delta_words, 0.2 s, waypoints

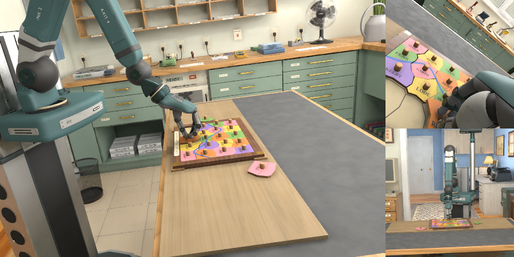R -55 329 876, 1 100 5, 98 0 -19, 3, tips 15 38 125, 25 56 126, 6 57 126. Camera 377, -4 34 94, 99 12 0

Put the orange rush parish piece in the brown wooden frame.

R right 1 down 6 away 1 tipaway 0 close 3t500506498i499498499m500497499
